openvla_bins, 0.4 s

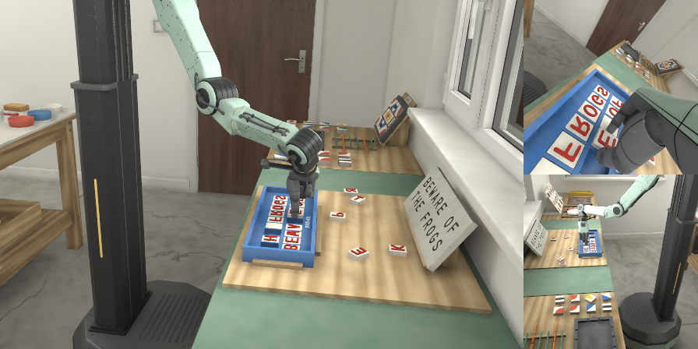R 98 99 1416, -2 93 37, 14 -36 92, 17, tips 20 31 149, 20 80 150, 8 54 76, -13 52 67. Base. Camera 614, 3 -94 -33

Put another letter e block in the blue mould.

128 127 128 128 128 128 44 127 126 128 128 131 128 128 128 128 128 128 128 128 128 128
